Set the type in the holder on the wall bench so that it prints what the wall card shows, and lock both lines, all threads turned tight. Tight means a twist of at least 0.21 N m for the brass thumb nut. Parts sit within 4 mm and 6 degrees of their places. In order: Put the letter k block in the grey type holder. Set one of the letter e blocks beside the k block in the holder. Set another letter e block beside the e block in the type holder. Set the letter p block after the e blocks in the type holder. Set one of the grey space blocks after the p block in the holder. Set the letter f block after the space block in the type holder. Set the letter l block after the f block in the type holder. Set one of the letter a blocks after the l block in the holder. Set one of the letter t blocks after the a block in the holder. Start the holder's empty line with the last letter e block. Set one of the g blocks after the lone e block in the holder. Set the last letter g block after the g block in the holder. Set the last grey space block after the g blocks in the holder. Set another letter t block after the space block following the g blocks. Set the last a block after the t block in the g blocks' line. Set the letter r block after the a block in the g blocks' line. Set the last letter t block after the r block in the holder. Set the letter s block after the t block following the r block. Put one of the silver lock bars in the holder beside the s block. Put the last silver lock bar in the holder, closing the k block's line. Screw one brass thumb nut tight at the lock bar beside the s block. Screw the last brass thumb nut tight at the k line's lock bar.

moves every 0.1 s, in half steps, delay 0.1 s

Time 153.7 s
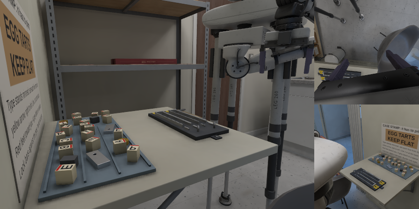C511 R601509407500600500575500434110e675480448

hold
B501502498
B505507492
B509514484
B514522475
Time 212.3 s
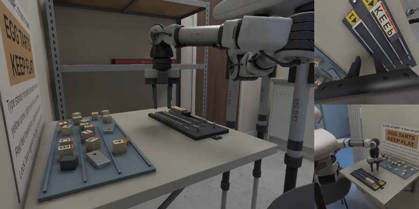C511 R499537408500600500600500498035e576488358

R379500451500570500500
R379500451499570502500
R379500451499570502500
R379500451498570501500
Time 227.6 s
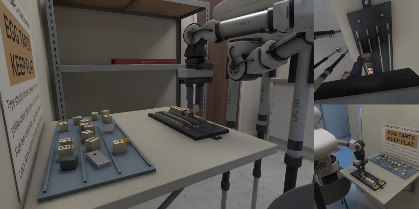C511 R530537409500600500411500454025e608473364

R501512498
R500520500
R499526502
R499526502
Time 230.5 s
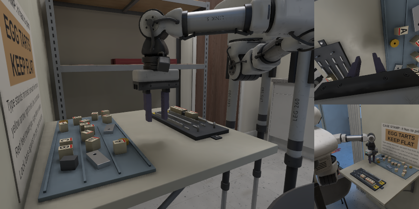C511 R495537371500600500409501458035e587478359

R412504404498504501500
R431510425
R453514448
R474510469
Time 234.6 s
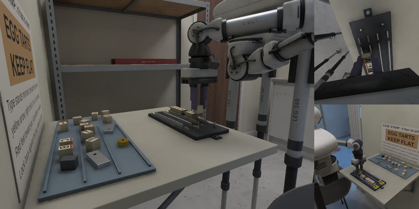C511 R532536404500600500411500454025e613473365

hold
R500512500
R498524499
R498528501
R499526502
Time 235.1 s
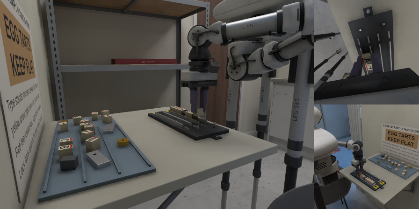C511 R532540404500600500411500454025e613474364

R499522504
R497516503
R499510502
R500506500
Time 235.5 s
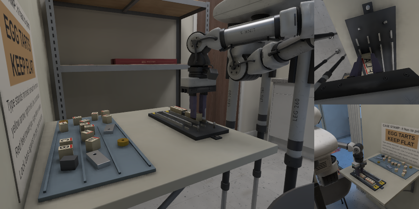C511 R532544404500600500411500454025e612475364

hold
R500502500
hold
hold
R500502500500500500510
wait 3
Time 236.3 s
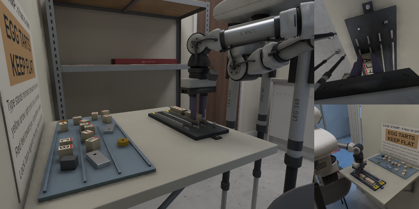C511 R532544404500600500411500454025e612476363

R500500500
hold
R500488500
R500472500
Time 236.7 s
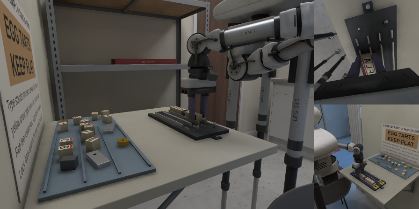C511 R532544404500600500411500454035e612476363

R498464499500504500500
R494470498500510500500
R481480492501526498500
R465488483501550498500e466524481
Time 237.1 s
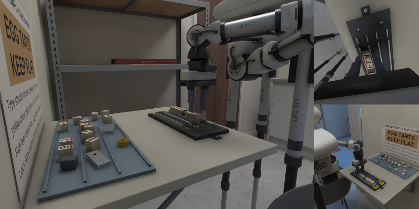C511 R531538404500600500409500458035e612474364

R451494477500576500500
R436498470500596500500
R428500468500608500500
R425502466500614500500
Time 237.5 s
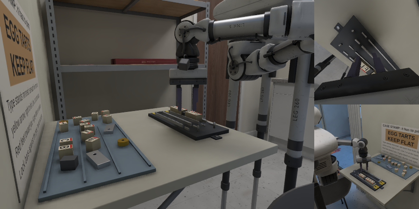C511 R520537399500600500401500514035e603480360

R427500465499614502500
R427500465499614502500
R427500465498614501500
R425500466498614501500e434530497
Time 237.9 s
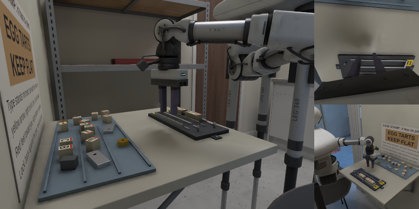C511 R505537392500600501441500581035e589487357

R425500465500614500500e433528500
R427500465500614500500e436524503
R427500465499614502500
R426498467499614502500
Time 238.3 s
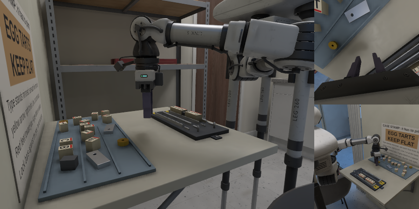C511 R490537384501600501518499598035e576493357

R425500466499614502500e443480514
R425500466498616501500e445476517
R427498465498616501500
R426498467499614502500
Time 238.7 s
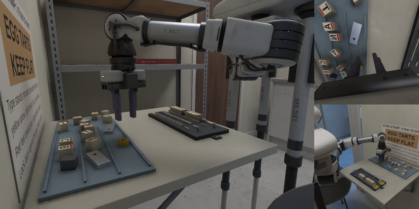C511 R475537377501600500584499555035e563491360

R425500465499614502500
R425500465499614502500
R434504469498602501500
R447510475498582501500
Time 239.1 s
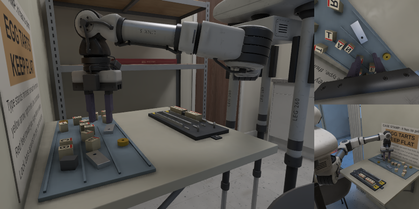C511 R460537370501600501598500478035e550492365

R464512483499556502500
R480510490499532502500
R491508495499514502500
R496508499
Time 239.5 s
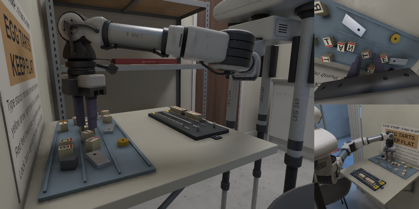C511 R453539367500600500584500446035e542493368

R498506499500502500500
hold
hold
hold
R500514500
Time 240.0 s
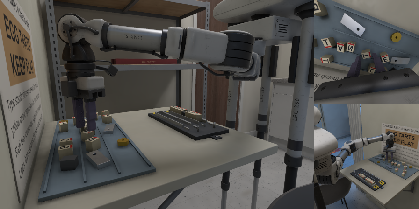C511 R453540367500600500583500444035e542494368

R500526500
R502530501
R500520500498500499482
R500510500
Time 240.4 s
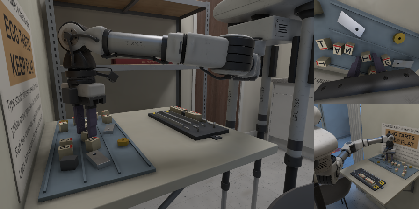C511 R453545367500600500583500444035e542496368

R499504502
hold
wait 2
R500496500
R500474500500502500490
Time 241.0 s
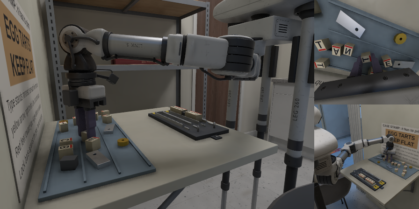C511 R453546367500600499583500444025e542496368

R500450500500500500500
R508448502500498500500
R519462508500492500500
R543478515500484500500
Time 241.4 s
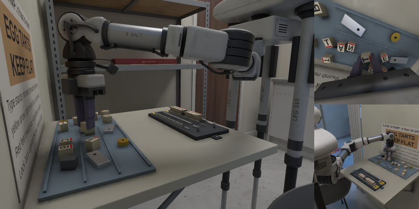C511 R453538368500600500583500445025e542492368

R569486527502474501500
R597494538502464501500
R616498546502456499500e600510461
R623502548501452498500e604508467
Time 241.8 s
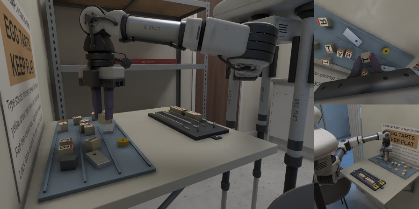C511 R466535373499600499591501459025e555491363

R625502549502452499500
R625500549502452499500e611470486
R627500549502452499500e614458495
R627500549501452498500e610464502
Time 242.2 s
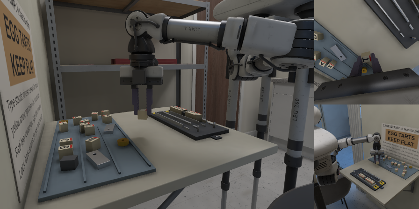C511 R491535382499600499600501492025e577490357

R625502551502452499500
R625502551502452499500
R621502548502454499500
R603502540501462498500
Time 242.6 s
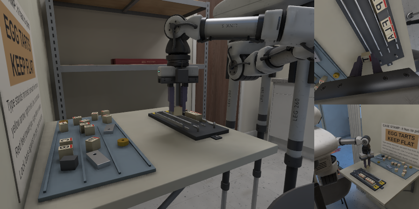C511 R516535393499600499597501525025e600485358

R577502530501472498500
R547504518502482499500
R524506510502490499500
R509508505
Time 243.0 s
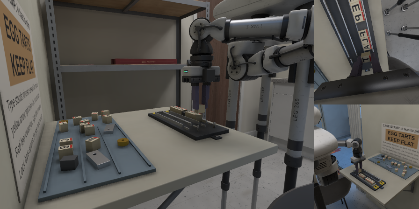C511 R533535399500600499589501545025e615484362

R501506502
R500504500
hold
hold
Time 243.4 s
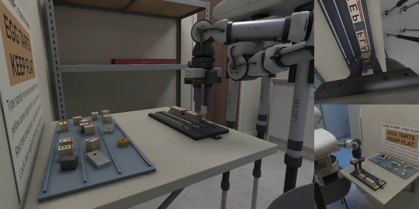C511 R534536400500600500588500547025e616484362

hold
R500512500
R500524500
R500530500
R499526502
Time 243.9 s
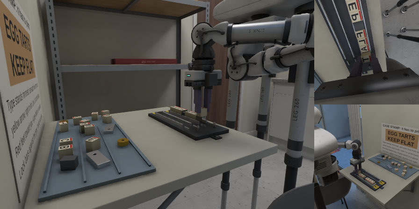C511 R534539400500600500588500547025e616485362

R499522502
R497516503
R499512502
R499506502
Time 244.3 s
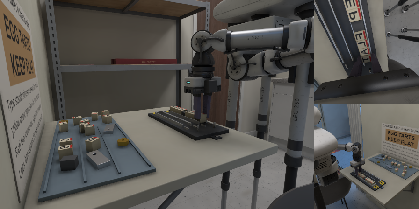C511 R534543400500600500588500547025e615487362

hold
hold
R500502500500500500510
hold
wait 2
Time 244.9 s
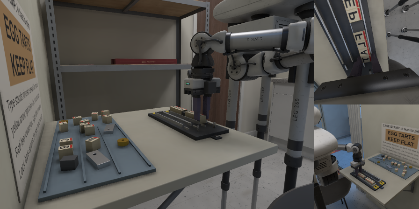C511 R534544400500600500589500547025e615488361

hold
hold
R500488500
R500470500
R497462497
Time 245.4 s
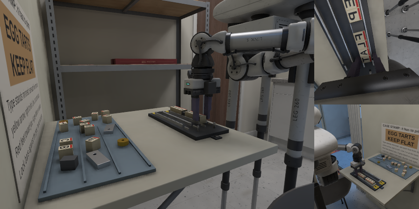C511 R534544400500600500589500547035e615487361

R490470493500498500500
R474482484500492500500
R451490470500486500500
R424494454500482500500
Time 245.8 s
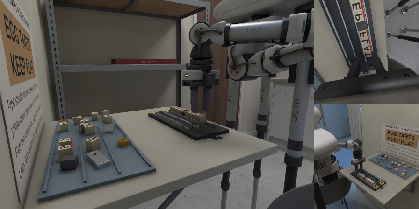C511 R532538399500600500587500549035e614484362

R405498440500476500500
R393498432499474502500
R389498431499472502500
R388500430499472502500
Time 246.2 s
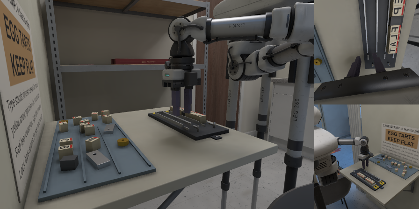C511 R514537387500600500579500562035e599482359

R388500430499472502500
R388500430498472501500
R388500430498472501500
R388500430498472501500
